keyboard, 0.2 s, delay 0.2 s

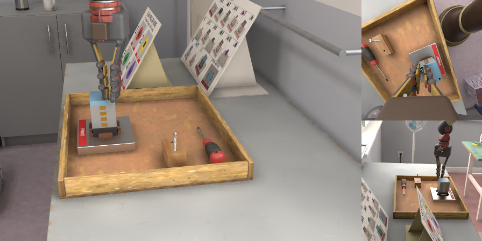R -158 358 994, 0 100 0, -99 0 16, 8. Base. Camera 494, 0 40 92, 100 0 0

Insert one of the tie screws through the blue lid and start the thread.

> a1 w1 e18 x7
